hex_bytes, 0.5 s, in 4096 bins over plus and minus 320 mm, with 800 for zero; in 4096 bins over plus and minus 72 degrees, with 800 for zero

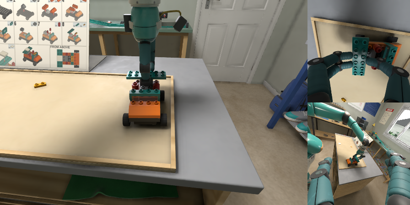R 257 -168 72, -82 23 53, 40 -43 81, 126, tips 0 -75 146, 12 74 147, -12 74 147. L -17 159 338, 0 100 2, 0 2 -100, 26, tips 0 23 128, 12 -20 129, -12 -20 129. Base. Head 5 35. Camera 239, 0 58 81, 100 0 0

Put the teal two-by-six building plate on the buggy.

8008008008008008000008008008008008008008008008008008017DA800800800CA980080E7FD8007F17FE8007F17FF800800800800800
